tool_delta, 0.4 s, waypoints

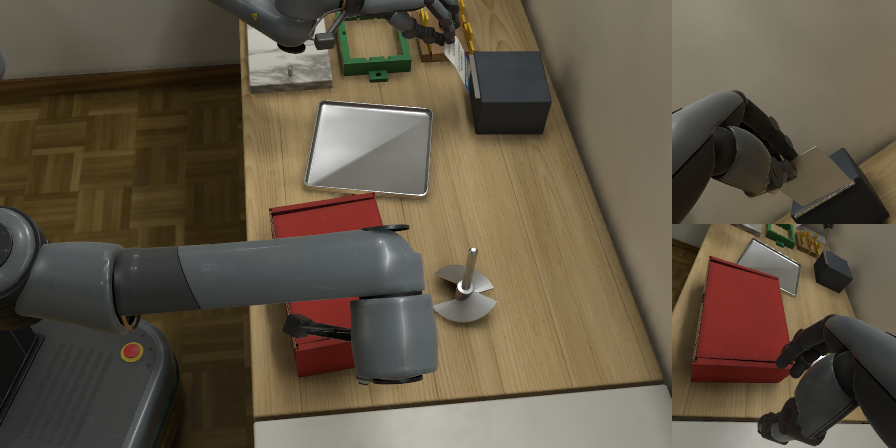R 40 814 456, -13 99 -2, 33 6 94, 51, tips 17 13 124, 27 81 125, 6 81 125, -16 81 121. L 154 791 972, 65 76 0, -76 65 -1, 0, tips 16 -43 123, 24 -56 124, 6 -58 124, -13 -52 120. Base. Camera 1774, 0 79 61, 100 1 0

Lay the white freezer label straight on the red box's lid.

R500500500500500500499t500500500i500500500m500501499r500500500 L632546452501494494500t501496499i500503499m500502499r500500500 B500500500
